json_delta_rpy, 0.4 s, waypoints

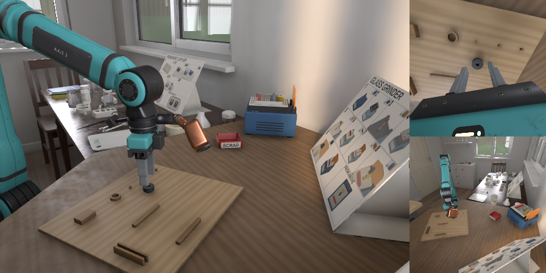R 598 -94 55, 0 0 -100, -12 99 0, 45. Base. Camera 884 -707 414, -21 91 -36, 98 22 0

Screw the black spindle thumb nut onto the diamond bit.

{"arm": {"position": {"x": 0.0, "y": -1.8, "z": -28.7}, "rotation": {"roll": -0.2, "pitch": 0.0, "yaw": 0.0}}, "base": {"forward": 0.1, "left": -0.1, "turn_left": 0.0}}
